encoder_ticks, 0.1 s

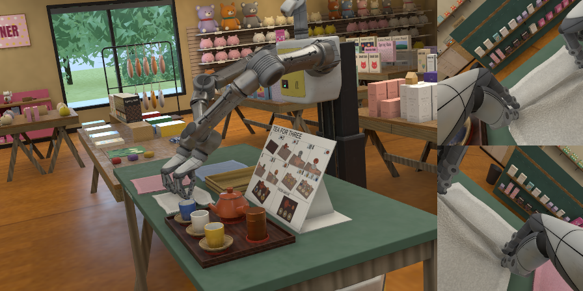R joints 79 15 -112 68 42 -45 102, 743 51 19, 1 0 -100, 100 7 1, 1, tips 16 35 134, 25 52 135, 9 54 136, -11 51 131. L joints 83 44 -116 68 -114 23 -114, 746 233 47, 1 0 -100, -100 7 -1, 0, tips 17 -39 134, 26 -53 135, 3 -53 135, -11 -51 131. Torso joints 790. Base. Camera 1191 1855 593, -34 -92 -21, -92 37 -11
2942,2217,774,2820,2521,1535,3209,1,16,35,134,25,52,135,9,54,136,-11,51,131,2998,2552,731,2823,752,2312,749,0,17,-39,134,26,-53,135,3,-53,135,-11,-51,131,790,0,0,2048

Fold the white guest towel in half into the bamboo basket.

2940,2215,773,2815,2521,1537,3208,0,18,52,129,23,50,133,7,54,134,-11,59,131,2998,2552,730,2822,755,2311,746,0,22,-78,114,18,-30,124,6,-41,129,-11,-51,132,790,0,0,2048
